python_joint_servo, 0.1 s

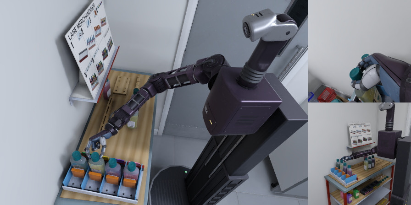R joints 43 30 -68 83 37 -9 91, 567 45 195, 7 93 -37, 100 -8 -1, 29, tips 13 17 104, 20 58 105, 5 58 106, -8 36 47, -18 35 43. Torso joints 855. Base. Camera 447 432 954, -15 -66 -73, -99 10 12
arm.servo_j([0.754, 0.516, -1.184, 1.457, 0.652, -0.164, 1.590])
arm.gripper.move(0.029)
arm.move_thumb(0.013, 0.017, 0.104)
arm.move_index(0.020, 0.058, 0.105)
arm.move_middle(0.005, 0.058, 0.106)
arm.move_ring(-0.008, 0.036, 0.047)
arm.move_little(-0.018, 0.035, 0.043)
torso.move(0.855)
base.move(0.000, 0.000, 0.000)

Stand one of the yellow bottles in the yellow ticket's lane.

arm.servo_j([0.752, 0.512, -1.182, 1.452, 0.650, -0.163, 1.589])
arm.gripper.move(0.014)
arm.move_thumb(0.015, 0.034, 0.100)
arm.move_index(0.019, 0.050, 0.103)
arm.move_middle(0.005, 0.049, 0.102)
